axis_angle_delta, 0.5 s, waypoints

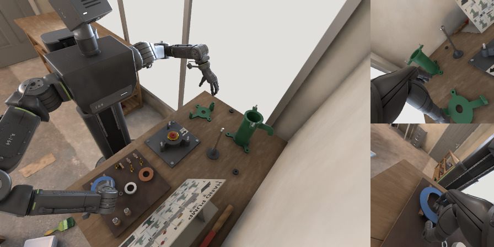R 336 -234 18, 0 0 -100, -98 21 0, 17, tips 14 18 91, 14 60 92, 5 36 63, -8 33 56, -18 33 50. L 294 456 206, 0 0 -100, -100 0 0, 81, tips 13 10 103, 18 -89 104, 3 -89 105, -11 -90 102, -24 -88 86. Base. Camera 717 -216 839, -40 50 -77, 71 70 7

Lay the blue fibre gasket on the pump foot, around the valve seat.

right position: 0.0 0.0 0.0; rotation: 0.55 0.76 0.35 0.4; gripper: 0.7; thumb: 0.1 0.6 0.0; index: 0.1 -1.0 0.0; middle: 0.0 0.0 -0.1; ring: 0.0 0.1 -0.1; little: 0.0 0.0 0.0
left position: 0.0 0.0 0.0
base: 0.0 0.0 0.0
